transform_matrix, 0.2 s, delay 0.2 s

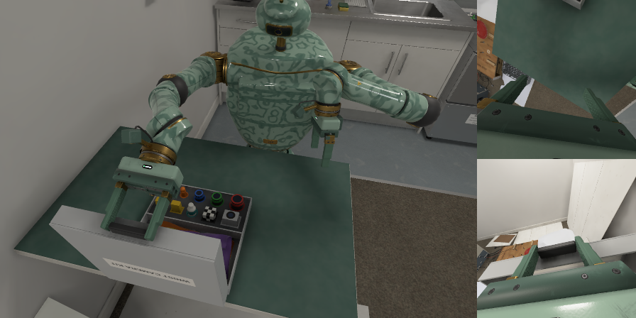R 873 -239 360, 94 -11 -33, -11 -99 0, 70. L 468 139 218, 26 3 -96, -95 -13 -27, 110. Base. Camera 1137 -23 798, -72 -8 -69, -13 99 1
right matrix: 0.324 -0.112 0.939 0.873 -0.032 -0.994 -0.108 -0.239 0.946 0.004 -0.325 0.360; gripper: 0.070
left matrix: 0.138 -0.955 0.264 0.468 -0.990 -0.134 0.033 0.139 0.004 -0.266 -0.964 0.218; gripper: 0.110
base: 0.000 0.000 0.000

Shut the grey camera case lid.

right matrix: 0.371 -0.103 0.923 0.840 -0.032 -0.995 -0.099 -0.234 0.928 0.007 -0.372 0.364; gripper: 0.063
left matrix: 0.138 -0.954 0.265 0.468 -0.990 -0.134 0.033 0.139 0.004 -0.267 -0.964 0.218
